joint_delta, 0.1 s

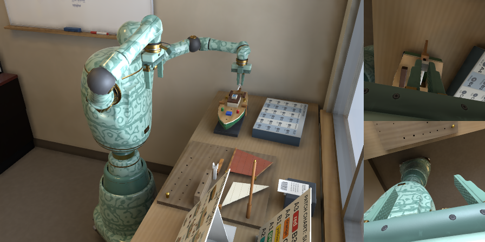R joints 148 47 -86 112 -97 143 -160, 303 -199 1279, 0 0 -100, 0 -100 0, 110. L joints 112 62 -110 62 -113 103 57, 532 537 991, 1 -1 -100, 100 1 1, 13. Torso joints 305. Base. Camera 812 -1324 1800, -29 82 -50, 94 33 -1

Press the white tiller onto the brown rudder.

L497497498498498498497487 B500500500
